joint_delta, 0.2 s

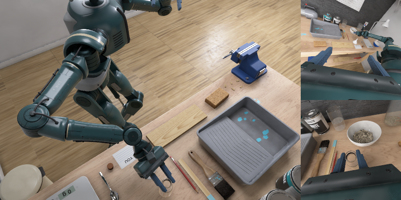R joints 90 105 -105 115 -151 48 75, 413 -600 99, 65 -49 -58, -59 -81 2, 32. L joints 59 33 -9 133 -80 87 25, 326 73 367, 21 -89 -40, -92 -32 23, 110. Torso joints 405. Camera 392 -848 871, -9 61 -79, 99 15 0

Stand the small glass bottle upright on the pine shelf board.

R505513559515569530431469 L500500500500500500500500
